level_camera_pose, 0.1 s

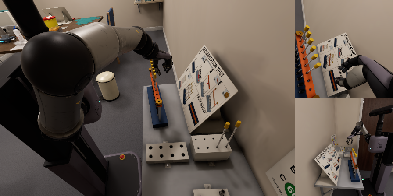R 34 338 529, 6 100 2, 85 -6 52, 22, tips 13 22 104, 20 56 105, 5 57 105, -8 34 55. Base. Camera 1437, -6 67 74, 100 9 0
R509584382506600502585494552022t500500500i500500500m500500500r500500500 B500500500

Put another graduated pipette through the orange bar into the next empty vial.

R520585367505600502585495553022t500499500i500501500
